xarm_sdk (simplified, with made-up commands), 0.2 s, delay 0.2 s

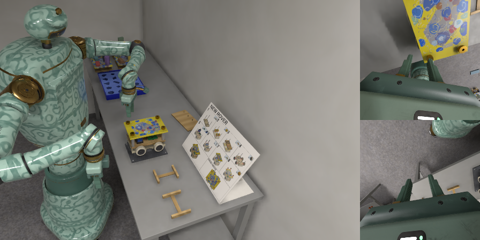R 373 -368 222, 1 0 -100, -26 97 0, 42. L 364 93 214, 0 -1 -100, -4 -100 1, 38. Base. Camera 706 -995 1008, -6 80 -59, 99 12 6
right.set_servo_cartesian([373.0, -368.4, 222.3, 179.9, 0.4, -165.0])
right.set_gripper_position(326)
left.set_servo_cartesian([364.5, 93.2, 213.6, 179.6, -0.3, -2.1])
left.set_gripper_position(297)
base.move(0.0, 0.0, 0.0)

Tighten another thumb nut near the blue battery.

right.set_servo_cartesian([372.8, -368.3, 222.4, 179.9, 0.4, -165.0])
left.set_servo_cartesian([357.4, 58.2, 206.6, 179.6, -0.3, -3.3])
base.move(-0.2, 0.2, 0.0)
